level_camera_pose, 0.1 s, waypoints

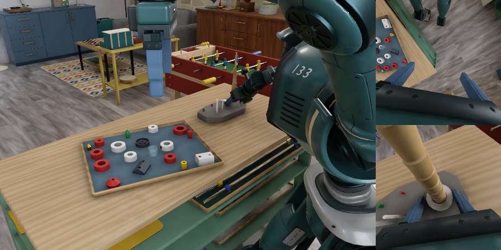R 206 576 1373, -37 70 60, 85 1 52, 67. L -46 170 519, 0 100 0, -6 0 -100, 110. Base. Camera 622, 0 45 89, 100 1 0
R551644593463570560585501552067 L489543380500600500494500400110 B500500500

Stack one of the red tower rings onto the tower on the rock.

R552644594463570561586500552067 L489542380
